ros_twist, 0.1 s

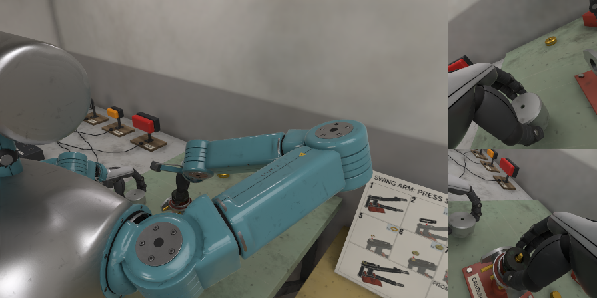R 458 -75 956, -1 31 -95, 97 23 6, 39, tips 15 19 124, 21 73 125, 4 73 125. L 484 85 889, 17 -27 -95, -98 4 -18, 52, tips 15 -13 124, 22 -79 126, 4 -79 126. Base. Camera -172 -392 1460, 84 26 -47, 30 -95 1

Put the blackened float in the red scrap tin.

right_twist: {linear: {x: 0.001, y: -0.002, z: 0.128}, angular: {x: 0.00, y: 0.00, z: 0.00}}
right_gripper: {position: 0.023}
right_thumb: {thumb_x: 0.000, thumb_y: 0.000, thumb_z: 0.000}
right_index: {index_x: 0.000, index_y: 0.000, index_z: 0.000}
right_middle: {middle_x: 0.000, middle_y: 0.000, middle_z: 0.000}
left_twist: {linear: {x: 0.000, y: 0.000, z: 0.000}, angular: {x: 0.00, y: 0.00, z: 0.00}}
left_gripper: {position: 0.037}
left_thumb: {thumb_x: 0.000, thumb_y: 0.000, thumb_z: 0.000}
left_index: {index_x: 0.000, index_y: 0.000, index_z: 0.000}
left_middle: {middle_x: 0.000, middle_y: 0.000, middle_z: 0.000}
cmd_vel: {linear: {x: 0.000, y: 0.000}, angular: {z: 0.00}}
